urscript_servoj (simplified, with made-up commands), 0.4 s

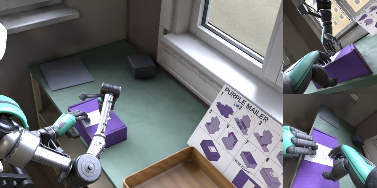R joints 57 29 -49 97 65 -78 -21, 513 -35 95, -4 -9 -100, 34 93 -10, 55, tips 15 11 124, 21 82 125, 4 82 125, -12 83 122, -27 85 110. L joints 21 15 -73 109 -69 -90 83, 423 -11 58, 70 17 -70, -67 -18 -72, 62, tips 15 -9 124, 21 -85 126, 4 -86 126, -13 -85 121, -28 -87 109. Torso joints 192. Base. Camera -32 -1057 1141, 45 64 -62, 83 -55 5
right: servoj([1.0023, 0.5033, -0.8516, 1.6969, 1.1280, -1.3676, -0.3618])
right: rq_move(108)
right: set_thumb([0.015, 0.011, 0.124])
right: set_index([0.021, 0.082, 0.125])
right: set_middle([0.004, 0.082, 0.125])
right: set_ring([-0.012, 0.083, 0.122])
right: set_little([-0.027, 0.085, 0.110])
left: servoj([0.3601, 0.2554, -1.2716, 1.9070, -1.2058, -1.5694, 1.4436])
left: rq_move(91)
left: set_thumb([0.015, -0.009, 0.124])
left: set_index([0.021, -0.085, 0.126])
left: set_middle([0.004, -0.086, 0.126])
left: set_ring([-0.013, -0.085, 0.121])
left: set_little([-0.028, -0.087, 0.109])
set_torso([0.192])
set_base([0.000, 0.000, 0.0000])

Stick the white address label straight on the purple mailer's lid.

right: servoj([1.0043, 0.5001, -0.8557, 1.6867, 1.1295, -1.3727, -0.3652])
right: rq_move(101)
right: set_thumb([0.015, 0.012, 0.124])
right: set_index([0.021, 0.083, 0.125])
right: set_middle([0.004, 0.085, 0.126])
left: servoj([0.3621, 0.1824, -1.2595, 1.8374, -1.2162, -1.6088, 1.4400])
left: rq_move(129)
left: set_index([0.021, -0.083, 0.126])
left: set_middle([0.004, -0.081, 0.126])
left: set_little([-0.027, -0.086, 0.109])
set_base([0.000, 0.000, -0.0001])
